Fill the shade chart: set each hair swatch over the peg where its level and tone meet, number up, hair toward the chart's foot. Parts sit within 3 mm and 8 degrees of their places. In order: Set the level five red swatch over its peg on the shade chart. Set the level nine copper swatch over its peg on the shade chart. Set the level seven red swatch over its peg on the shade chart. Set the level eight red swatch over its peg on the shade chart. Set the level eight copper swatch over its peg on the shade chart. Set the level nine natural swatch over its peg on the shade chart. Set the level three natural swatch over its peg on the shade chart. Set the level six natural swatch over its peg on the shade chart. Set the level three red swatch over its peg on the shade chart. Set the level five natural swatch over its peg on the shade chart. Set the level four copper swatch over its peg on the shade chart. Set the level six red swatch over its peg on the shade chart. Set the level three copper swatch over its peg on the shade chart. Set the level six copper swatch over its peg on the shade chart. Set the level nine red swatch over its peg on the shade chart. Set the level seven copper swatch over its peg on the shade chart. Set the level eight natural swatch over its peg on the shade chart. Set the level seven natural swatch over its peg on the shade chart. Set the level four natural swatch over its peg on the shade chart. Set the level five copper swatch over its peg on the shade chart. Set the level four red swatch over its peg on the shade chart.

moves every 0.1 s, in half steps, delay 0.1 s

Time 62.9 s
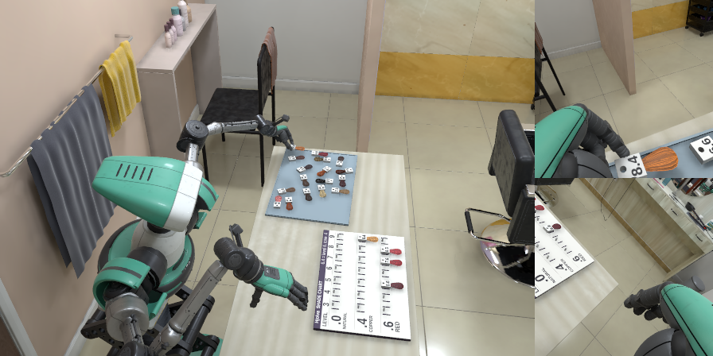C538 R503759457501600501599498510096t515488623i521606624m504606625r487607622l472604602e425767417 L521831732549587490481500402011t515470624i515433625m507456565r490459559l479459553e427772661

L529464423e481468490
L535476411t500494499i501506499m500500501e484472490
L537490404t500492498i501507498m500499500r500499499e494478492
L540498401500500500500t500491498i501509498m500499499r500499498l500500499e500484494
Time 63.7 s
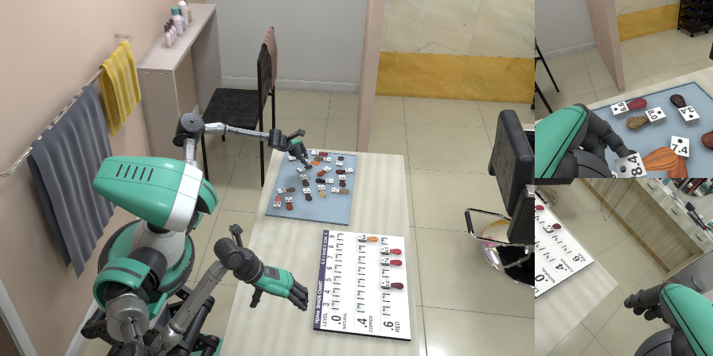C538 R503759457501600501599498510096t515488623i521606624m504606625r487607622l472604602e425767417 L536824693549587492482501402010t515470624i515433625m507455564r490458557l478458552e425763659

L538500400498498501500t501494498i501507498r500499499
L538500400t500496499i500505499m500500501r500499500l501501501
L538500400r500500501
L540502401t501493499i501506499
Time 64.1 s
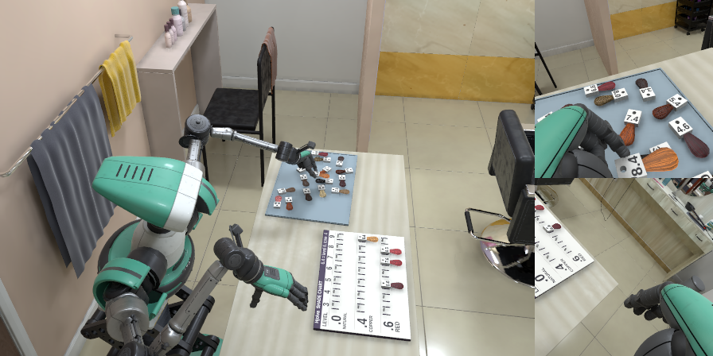C538 R503759457501600501599498510096t515488623i521606624m504606625r487607622l472604602e425767417 L544824671549587492483500401011t515470624i515433625m507455564r490457556l478458551e431765660

L540502401t501495499i501505499m500500501r500501501l500500501
L538500400
L538500400t500495499m500500501r500500501
L540500398t500494499i501506499
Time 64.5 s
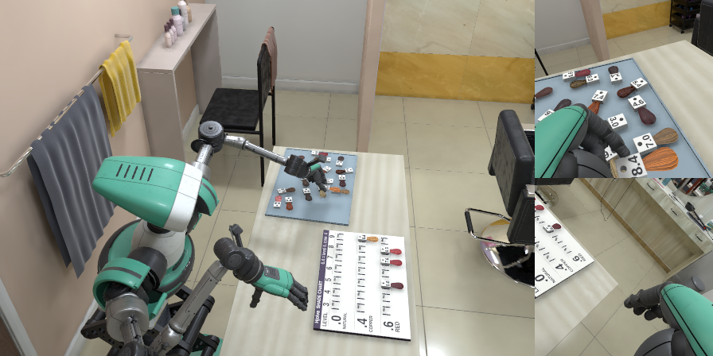C538 R503759457501600501599498510096t515488623i521606624m504606625r487607622l472604602e425767417 L552824649549587492483500401011t515470624i515433625m507455565r490458558l478459553e444773660

L540500401t500495499
L540500401m500500501
L538500400
L538500400502500499500t500494498e585566449
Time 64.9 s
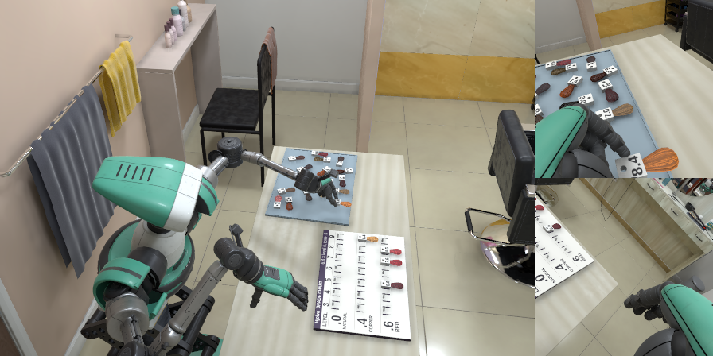C538 R503759457501600501599498510096t515488623i521606624m504606625r487607622l472604602e425767417 L560825627549587491483500401011t515470624i516433626m507455566r490458558l478459553e461787657

L541498400i500505499e583554440
L541498400e580546433
L537502401t501495499e574540427
L537504404499498498500e565530425
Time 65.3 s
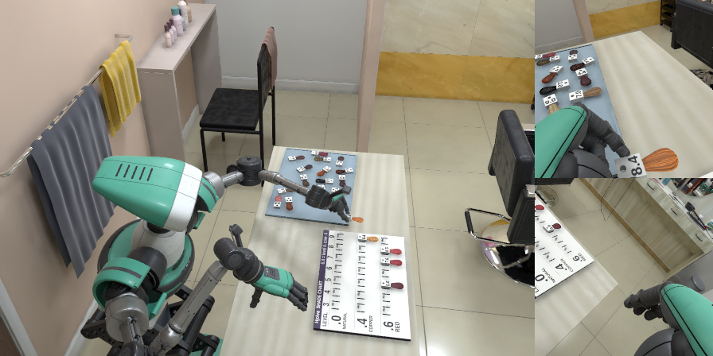C538 R503760457501600501599498510096t515488623i521606624m504606625r487607622l472604602e425767417 L568825605549587492483500401011t515470624i515433626m507455566r490458558l478459553e479800643

L535508411e556522427
L529514423t501494499i501506499e542516436
L523520437t500493498i501508498m500500499
L517518455t500494499i501506499r500500499
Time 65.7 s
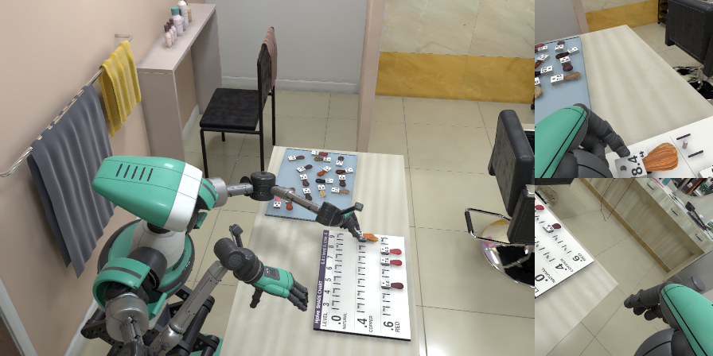C538 R503759457501600501599498510096t515488623i521606624m504606625r487607622l472604602e425767417 L575827586549587492484500401011t515470624i515433626m507455566r490458558l478459553e491805627

L511516470t500495499
L507508484
L504502492m500500501r500500501
L500500497
